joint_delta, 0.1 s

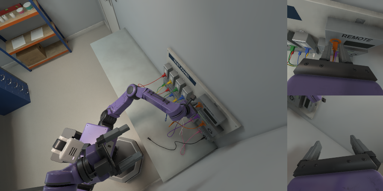R joints 157 0 104 30 90 82 -148, 406 62 784, 71 69 -16, -43 60 68, 94. L joints 132 41 74 72 32 111 28, 649 387 406, 58 52 -63, 67 -74 0, 27. Torso joints 688. Base. Camera 510 17 1235, -21 41 -89, 97 23 -12

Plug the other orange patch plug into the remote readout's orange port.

R500500500499500500500500 L509535483598437483568500 B500500500
